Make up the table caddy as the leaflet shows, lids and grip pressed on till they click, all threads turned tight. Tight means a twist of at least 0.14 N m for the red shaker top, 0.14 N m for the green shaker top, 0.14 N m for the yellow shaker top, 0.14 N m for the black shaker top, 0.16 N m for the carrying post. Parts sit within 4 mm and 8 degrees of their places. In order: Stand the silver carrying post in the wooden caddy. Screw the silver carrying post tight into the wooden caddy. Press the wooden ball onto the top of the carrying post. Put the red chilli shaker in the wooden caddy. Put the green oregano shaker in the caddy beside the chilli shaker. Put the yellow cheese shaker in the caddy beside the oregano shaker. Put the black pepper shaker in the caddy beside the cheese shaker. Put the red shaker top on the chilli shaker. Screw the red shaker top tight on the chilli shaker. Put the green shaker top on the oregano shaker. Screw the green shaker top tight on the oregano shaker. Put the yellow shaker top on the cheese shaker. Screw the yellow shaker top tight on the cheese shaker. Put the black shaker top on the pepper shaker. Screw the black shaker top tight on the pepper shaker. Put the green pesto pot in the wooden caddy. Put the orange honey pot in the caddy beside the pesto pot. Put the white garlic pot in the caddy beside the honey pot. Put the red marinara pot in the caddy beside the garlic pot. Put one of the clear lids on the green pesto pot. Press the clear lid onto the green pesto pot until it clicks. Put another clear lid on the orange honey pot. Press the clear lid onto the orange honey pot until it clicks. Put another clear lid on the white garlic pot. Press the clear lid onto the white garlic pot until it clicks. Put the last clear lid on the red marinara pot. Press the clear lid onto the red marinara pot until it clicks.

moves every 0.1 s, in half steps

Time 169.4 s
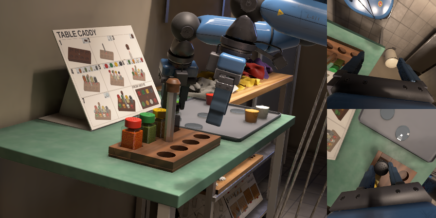C513 R515577612497596529599500510039e598516605 L535559514483598503480500402094e622507496

R500506500499614498500
R501504502498614501500
R500504500498612501500
R500504500500612500500
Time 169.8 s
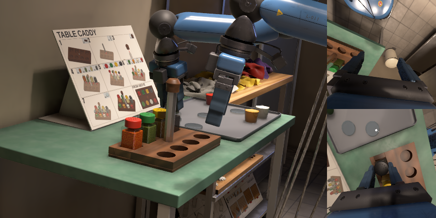C513 R515577612520596521573500431039e584512605 L534559514483598503480500402094e622507496

R500504500500614500500
R501504502500614500500
R500504500500612500500
R502504499500614500500
